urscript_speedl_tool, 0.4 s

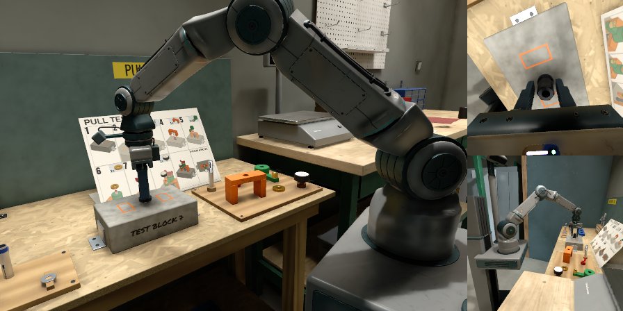R -233 265 680, -1 100 1, -37 -1 93, 38. Base. Camera 355, -1 25 97, 100 2 0

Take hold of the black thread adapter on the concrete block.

speedl(in_tool([0.000, 0.001, -0.001, 0.00, 0.00, -2.09]), a=5)
rq_move(168)
set_base([0.000, 0.000, 0.000])
